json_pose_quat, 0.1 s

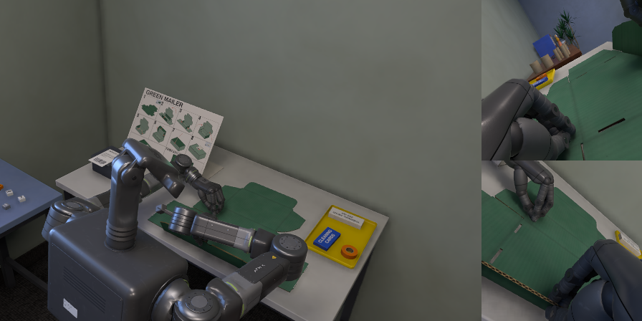R 429 66 65, 19 2 -98, 98 9 19, 0, tips 15 27 124, 21 39 121, 5 39 120, -10 43 56, -22 42 51. L 608 170 15, -12 -55 -83, -12 83 -54, 0, tips 13 -46 122, 23 -51 126, 3 -52 124, -13 -51 121, -28 -50 110. Base. Camera -412 -587 1016, 72 47 -52, 60 -80 10
{"right": {"position": [0.429, 0.066, 0.065], "rotation": [0.065, 0.672, 0.734, 0.073], "gripper": 0.000, "thumb": [0.015, 0.027, 0.124], "index": [0.021, 0.039, 0.121], "middle": [0.005, 0.039, 0.120], "ring": [-0.010, 0.043, 0.056], "little": [-0.022, 0.042, 0.051]}, "left": {"position": [0.608, 0.170, 0.015], "rotation": [0.072, 0.039, -0.954, 0.287], "gripper": 0.000, "thumb": [0.013, -0.046, 0.122], "index": [0.023, -0.051, 0.126], "middle": [0.003, -0.052, 0.124], "ring": [-0.013, -0.051, 0.121], "little": [-0.028, -0.050, 0.110]}, "base": [0.000, 0.000, 0.000]}

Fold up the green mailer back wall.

{"right": {"position": [0.430, 0.066, 0.065], "rotation": [0.064, 0.672, 0.734, 0.072], "thumb": [0.019, 0.052, 0.115], "index": [0.018, 0.033, 0.118], "middle": [0.002, 0.024, 0.107], "ring": [-0.011, 0.043, 0.055]}, "left": {"position": [0.607, 0.170, 0.002], "rotation": [0.080, 0.044, -0.956, 0.279], "thumb": [0.014, -0.048, 0.122], "index": [0.022, -0.048, 0.125], "middle": [0.003, -0.051, 0.125], "ring": [-0.012, -0.050, 0.121], "little": [-0.027, -0.049, 0.110]}}
